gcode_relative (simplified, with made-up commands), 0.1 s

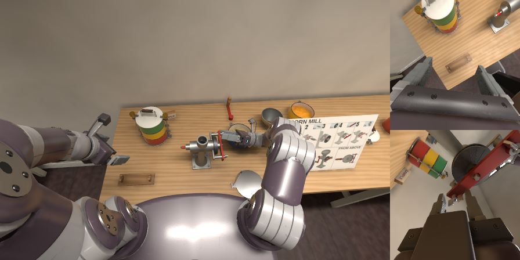R 454 -161 168, 11 98 17, -78 -2 62, 44. L 302 257 341, 42 -12 -90, -65 -73 -21, 94. Base. Head -3 56. Camera 13 -4 862, 56 -3 -83, -5 -100 0

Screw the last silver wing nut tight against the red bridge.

T1 G91 G1 X0.1 Y0.0 Z-0.1 A0.2 B-3.3 C0.0 S43.9
